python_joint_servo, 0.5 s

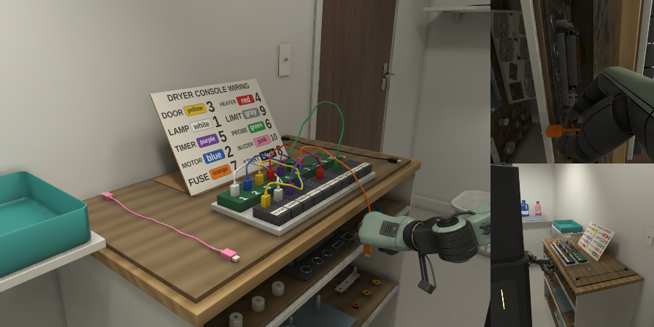R joints 28 3 71 -70 -81 50, 302 -374 748, -70 -36 -62, 29 -93 22, 16, tips 20 31 149, 21 81 151, 8 52 89, -13 49 80. Torso joints 697. Base. Camera 1201 -50 1267, -73 -60 -32, -64 77 0
arm.servo_j([0.487, 0.057, 1.236, -1.226, -1.416, 0.870])
arm.gripper.move(0.016)
arm.move_thumb(0.020, 0.031, 0.149)
arm.move_index(0.021, 0.081, 0.151)
arm.move_middle(0.008, 0.052, 0.089)
arm.move_ring(-0.013, 0.049, 0.080)
torso.move(0.697)
base.move(0.000, 0.000, 0.000)

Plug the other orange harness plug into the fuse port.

arm.servo_j([0.526, 0.061, 1.206, -1.228, -1.375, 0.888])
arm.move_index(0.021, 0.081, 0.150)
